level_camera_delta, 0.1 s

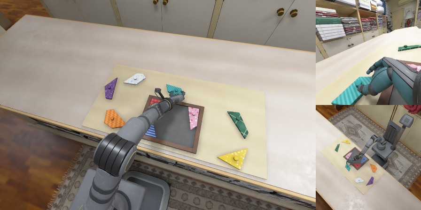R 57 691 452, 2 55 83, 100 0 -3, 22, tips 13 15 104, 12 63 105, 5 37 62. Base. Camera 1642, -6 88 48, 100 7 0

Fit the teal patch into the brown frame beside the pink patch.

R500515521500499500495t500504500i500496500m500500500
